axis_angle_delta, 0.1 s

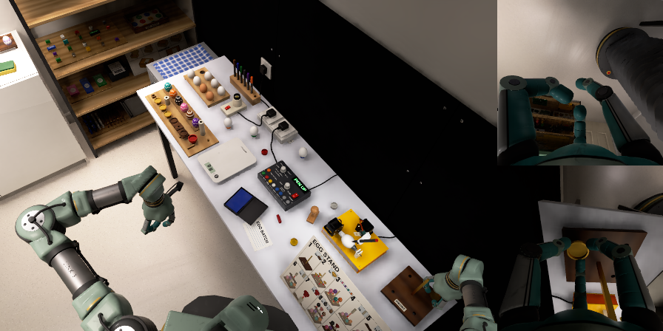R 425 -619 49, 0 -1 -100, -34 94 0, 31, tips 0 -25 146, 17 10 147, -22 13 146. L 419 299 267, 0 0 -100, -1 -100 0, 10, tips 0 0 147, 16 -10 109, -16 -10 108. Base. Camera -81 -72 1362, 57 11 -81, 19 -98 0

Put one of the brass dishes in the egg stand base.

right position: 0.1 0.1 -0.1; gripper: 1.6; thumb: 0.1 0.6 -0.2; index: -0.6 -0.3 -0.2; middle: 0.7 -0.5 -0.3
left position: 0.0 0.0 0.0; gripper: 1.0; thumb: 0.0 0.0 0.0; index: 0.0 0.0 0.0; middle: 0.0 0.0 0.0
base: 0.0 0.0 0.0
